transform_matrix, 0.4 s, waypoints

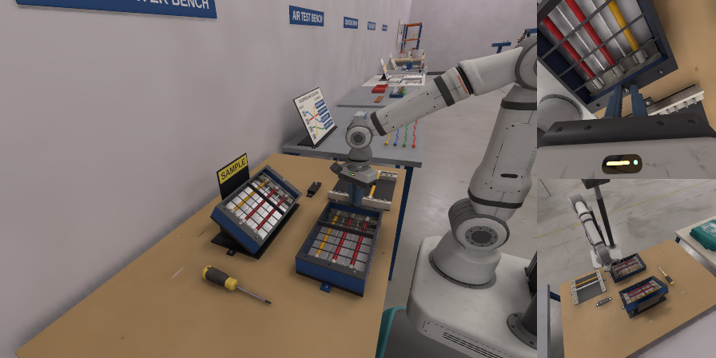R 372 49 74, -2 0 -100, 93 -37 -1, 13. Base. Camera 186 752 532, 53 -71 -46, -82 -56 -8
matrix: 0.372 0.928 -0.016 0.372 0.928 -0.372 0.001 0.049 -0.005 -0.015 -1.000 0.074; gripper: 0.013
base: 0.000 0.000 0.000

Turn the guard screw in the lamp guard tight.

matrix: -0.485 0.875 -0.011 0.372 0.875 0.485 0.004 0.049 0.009 -0.007 -1.000 0.075
